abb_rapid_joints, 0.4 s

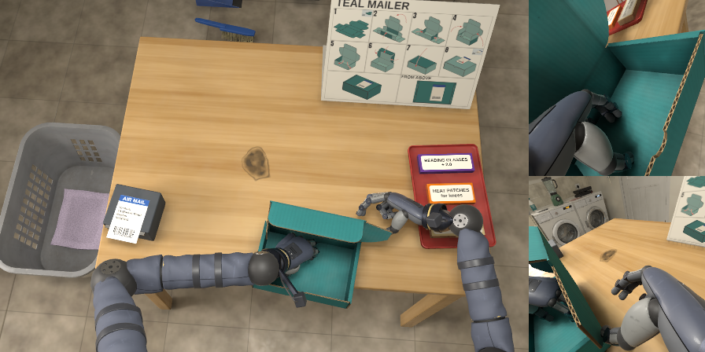R joints 28 44 -21 86 101 -70 -2, 526 -209 851, -34 68 -65, 89 45 1, 49, tips 15 15 124, 23 79 125, 6 79 125, -10 40 67, -21 39 60. L joints 59 25 -88 109 34 -61 46, 444 -47 757, 0 -1 -100, -70 71 -1, 56, tips 15 -11 124, 24 -82 125, 6 -82 125, -10 -40 66, -22 -39 60. Torso joints 627. Base. Camera 95 11 2124, 39 3 -92, 5 -100 -1
T_ROB_R: MoveAbsJ [28.4,43.9,-21.3,85.7,101.1,-70.2,-2.2], vmax, fine, tool0;
T_ROB_R: g_MoveTo 48.9;
T_ROB_R: Set_thumb [14.9,14.7,124.1];
T_ROB_R: Set_index [23.4,78.6,125.2];
T_ROB_R: Set_middle [5.9,78.7,124.9];
T_ROB_R: Set_ring [-9.8,40.1,66.5];
T_ROB_R: Set_little [-21.4,38.8,59.7];
T_ROB_L: MoveAbsJ [58.7,24.7,-88.0,109.0,33.8,-60.5,45.9], vmax, fine, tool0;
T_ROB_L: g_MoveTo 55.6;
T_ROB_L: Set_thumb [14.9,-11.4,124.2];
T_ROB_L: Set_index [23.7,-82.2,125.2];
T_ROB_L: Set_middle [6.4,-81.7,125.2];
T_ROB_L: Set_ring [-10.3,-39.8,65.8];
T_ROB_L: Set_little [-21.6,-38.9,59.7];
Set_torso [626.7];
Set_base [0.0,0.0,0.0];

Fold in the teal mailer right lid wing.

T_ROB_R: MoveAbsJ [17.2,48.8,-16.6,99.0,96.8,-57.9,5.4], vmax, fine, tool0;
T_ROB_R: g_MoveTo 49.4;
T_ROB_R: Set_thumb [15.2,14.2,124.3];
T_ROB_R: Set_index [23.4,78.7,125.2];
T_ROB_R: Set_middle [5.9,78.8,124.9];
T_ROB_R: Set_ring [-9.9,40.1,66.3];
T_ROB_R: Set_little [-21.5,38.8,60.0];
T_ROB_L: MoveAbsJ [56.9,25.2,-88.7,108.1,31.2,-58.6,46.6], vmax, fine, tool0;
T_ROB_L: g_MoveTo 52.4;
T_ROB_L: Set_thumb [18.8,-15.5,124.6];
T_ROB_L: Set_index [23.7,-82.4,125.2];
T_ROB_L: Set_middle [6.2,-84.0,126.1];
T_ROB_L: Set_ring [-10.4,-39.8,65.8];
T_ROB_L: Set_little [-21.3,-38.9,59.8];
Set_torso [625.7];
